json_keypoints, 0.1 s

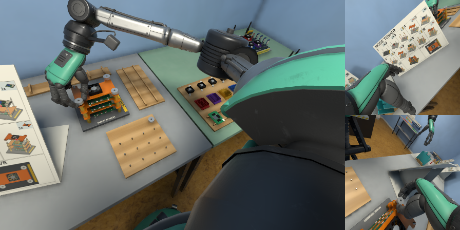R 508 -125 121, 0 2 -100, -17 98 2, 18, tips 15 30 124, 24 63 125, 6 65 125, -10 40 66, -21 39 59. L 383 372 213, 0 0 -100, -88 48 0, 96, tips 15 12 123, 21 -106 124, 4 -106 125, -13 -107 122, -28 -104 102. Base. Head -46 46. Camera 112 -57 483, 38 -50 -78, -71 -70 10
{"right": {"points": [508.7, -127.6, 240.6, 511.4, -144.1, 120.2, 504.8, -106.2, 121.0], "thumb": [15.0, 30.3, 123.8], "index": [23.7, 62.6, 125.5], "middle": [6.2, 64.9, 124.9], "ring": [-10.0, 40.0, 65.7], "little": [-21.5, 39.3, 59.4]}, "left": {"points": [383.8, 371.7, 333.0, 332.3, 399.4, 213.2, 434.4, 344.2, 212.8], "thumb": [15.1, 12.0, 123.1], "index": [21.1, -105.7, 124.2], "middle": [4.0, -106.2, 125.3], "ring": [-12.5, -106.9, 121.5], "little": [-28.1, -104.4, 102.2]}, "base": [0.0, 0.0, 0.000], "head": [-0.799, 0.804]}

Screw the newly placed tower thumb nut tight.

{"right": {"points": [507.0, -127.6, 240.2, 506.3, -136.1, 120.1, 509.4, -115.7, 120.4], "thumb": [15.0, 34.3, 122.8], "index": [23.7, 60.6, 124.5], "middle": [6.2, 62.9, 123.9], "ring": [-10.0, 40.0, 62.9], "little": [-20.6, 39.3, 56.5]}, "left": {"points": [383.6, 371.4, 333.2, 332.2, 399.1, 213.4, 434.2, 344.0, 213.0]}}
